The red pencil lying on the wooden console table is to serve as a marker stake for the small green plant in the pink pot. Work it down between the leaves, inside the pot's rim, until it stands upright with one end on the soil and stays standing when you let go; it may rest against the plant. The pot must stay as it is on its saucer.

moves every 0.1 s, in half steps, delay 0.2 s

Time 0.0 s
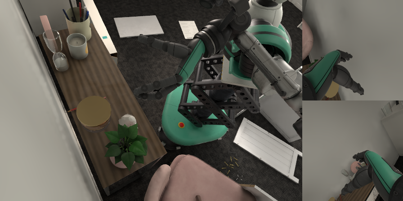C559 R510605468453519414412496547096t515488623i521606624m504606625r487607622l472604602e611657518 L508581318402519507500465594096t515512623i521394624m504394625r487393622l472396602e619590292

hold
Lm500502500
Li498500500m500519499r500511501l500502501
Li496500500m500544485r500542494l502524507
Li495500500m502555462r502563467l506554496
Lm502540457r503550448l507560468
Li498500500m502517470l505537455
Ll501511465
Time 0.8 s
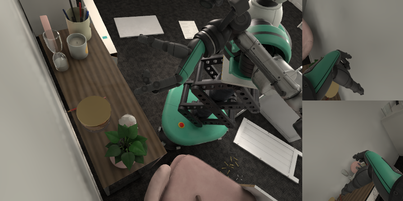C559 R510605468453519414412496547096t515488623i521606624m504606625r487607622l472604602e611657519 L508581318402519507500465594075t515512623i517395624m505448599r488451602l476439605e619590292

Lm500501494l500500486
Li500501500m500500495r500499495l500499494
L499500504507500497500t500494501i500506501
L500500510515500495500t500489501i500511501
L499500518525500489500t500488501i500514498
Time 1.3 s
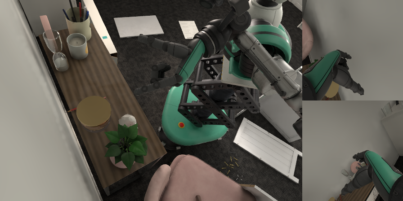C559 R510605468453519414412496547096t515488623i521606624m504606625r487607622l472604602e611657519 L508581318402519507499465594071t515512623i515396624m506457575r490460568l478461561e619590292

L497500524534498484500t500489499i500514492
L494502529540498481500t500489493i500514485
L493504535543496478500t500487485i500511486
L493508537545494476500t500490484i501510491e426506504
L493512537545494476500t501491489i502510497e455482510
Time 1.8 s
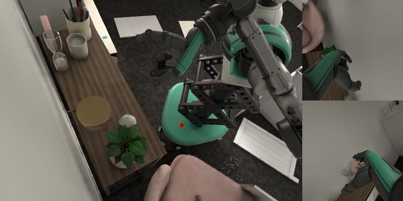C559 R510605468453519414412496547096t515488623i521606624m504606625r487607622l472604602e611657518 L507582325405529512492439579039t515492620i516420613m506457574r490460566l479461560e607592290

R502498500 L492514539544492474500t501489495i501506499e477462514
L492516541544490474500t501490499i500505500e486452518
L487520544544490472500t500497500i500504500
L485520544542488472500
L485526544540488471500t500501500
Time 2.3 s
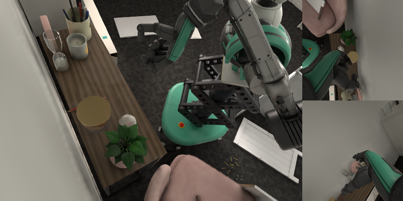C559 R510605468453519414412496547096t515488623i521606624m504606625r487607622l472604602e611657519 L506587336413544520469417546017t517476607i517431608m506457574r490460566l479461560e595586293

L485530544540486471500t501497500
L485534546539484469500t501496500
L483538546537482466500t500498499i500502499
L481542547535482466500t500495498i501506498m500500498r500500498l500500498
L479548547531480465500t500499499i500501499m500499500r500500499l501500500
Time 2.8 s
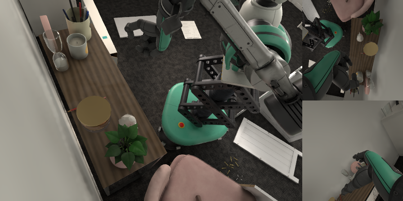C559 R510605468453519414412496547096t515488623i521606624m504606625r487607622l472604602e611657519 L502595348424559528441420508014t517474607i517434608m506457574r490460566l479461560e590576299

L477552546529478465500i499498501m500500501r500500501
L477556546529474465500t500501501i499497501r500500501l500500501
L475562546527472465500
L475568546523472464500
L473574546519468463500
